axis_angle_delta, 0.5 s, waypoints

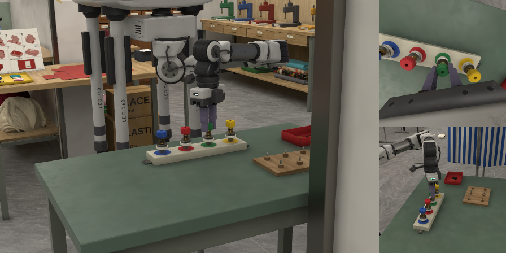R 605 -73 82, 1 0 -100, -37 93 0, 27. Base. Camera 1895 -846 500, -84 46 -27, 49 87 -3

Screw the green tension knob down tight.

position: -0.1 -0.1 0.0; rotation: 0.01 0.01 -1.00 47.5; gripper: 3.7
base: 0.0 0.0 0.0
